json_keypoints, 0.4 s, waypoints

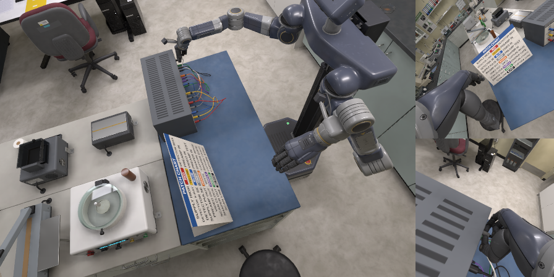R 652 -443 984, 25 20 -95, 0 -98 -21, 0, tips 16 36 105, 19 56 107, 7 45 63, -10 42 57, -22 42 51. L 375 431 1261, 0 0 -100, -100 0 0, 96, tips 15 12 123, 21 -106 124, 4 -106 125, -13 -107 122, -28 -104 102. Base. Camera 634 669 1994, -1 -47 -88, -96 26 -12
{"right": {"points": [622.0, -466.8, 1097.6, 652.4, -433.1, 986.1, 652.4, -452.7, 982.0], "thumb": [15.9, 36.1, 105.0], "index": [18.6, 56.3, 107.3], "middle": [6.5, 44.5, 62.7], "ring": [-9.7, 41.6, 56.8], "little": [-21.8, 41.7, 51.5]}, "left": {"points": [374.6, 431.3, 1381.3, 316.5, 431.2, 1261.3, 432.5, 431.2, 1261.3], "thumb": [15.0, 12.0, 123.1], "index": [21.1, -105.7, 124.2], "middle": [4.0, -106.2, 125.3], "ring": [-12.5, -106.9, 121.5], "little": [-28.1, -104.4, 102.2]}, "base": [0.0, 0.0, 0.000]}

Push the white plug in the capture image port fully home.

{"right": {"points": [623.2, -466.2, 1096.5, 654.1, -432.3, 985.1, 654.3, -451.9, 981.0], "thumb": [19.9, 51.0, 96.0], "index": [22.7, 39.9, 96.8], "middle": [6.5, 44.6, 62.6], "ring": [-10.6, 42.3, 56.1], "little": [-21.2, 40.8, 52.0]}, "left": {"points": [376.9, 431.4, 1380.6, 318.8, 431.3, 1260.7, 434.8, 431.3, 1260.6]}, "base": [0.2, 0.1, 0.001]}
